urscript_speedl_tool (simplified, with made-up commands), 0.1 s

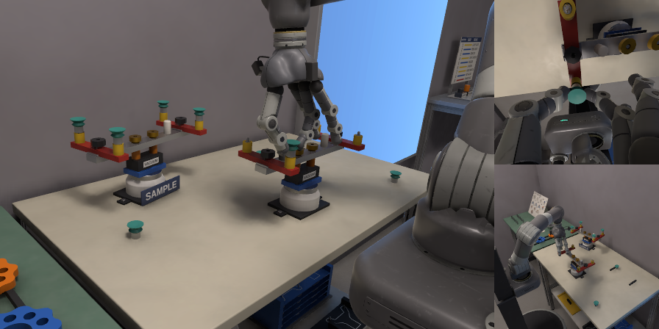R 99 227 762, 10 99 -4, 81 -6 59, 20, tips 0 -23 175, 30 95 176, 0 21 177, -30 94 176. Base. Camera 428, 2 34 94, 100 -6 0

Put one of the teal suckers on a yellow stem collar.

speedl(in_tool([0.000, 0.000, 0.000, 0.00, 0.00, 0.00]), a=5)
rq_move(246)
set_thumb([0.000, 0.000, 0.000])
set_index([0.000, 0.000, 0.000])
set_middle([0.000, 0.000, 0.000])
set_ring([0.000, 0.000, 0.000])
set_base([0.000, 0.000, 0.00])
